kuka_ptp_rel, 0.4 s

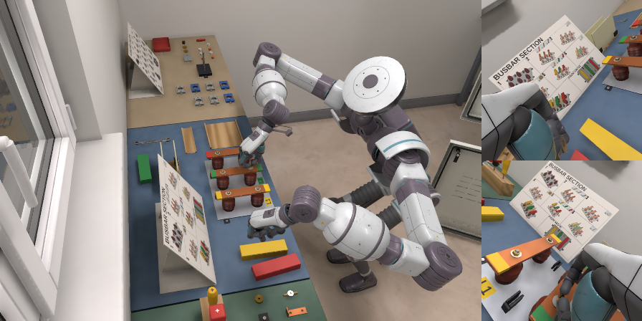R joints 148 41 -96 127 68 -71 72, 662 2 101, 7 3 -100, 94 34 8, 0, tips 24 43 133, 27 71 136, 9 55 80. L joints 131 76 -70 105 94 -75 5, 718 430 165, 0 0 -100, -91 42 0, 0, tips 30 -55 100, 26 -59 154, 8 -55 93. Torso joints 248. Base. Camera 988 1242 1262, -17 -73 -66, -98 21 2

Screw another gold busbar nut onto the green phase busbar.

R: PTP_REL {A1 -0.35, A2 -0.05, A3 -0.14, A4 0.16, A5 -0.52, A6 0.03, A7 0.28}
R: SET_thumb({thumb_x -0.4, thumb_y -2.8, thumb_z 0.6})
R: SET_index({index_x -0.3, index_y 2.0, index_z 0.8})
R: SET_middle({middle_x 0.0, middle_y 1.0, middle_z -0.3})
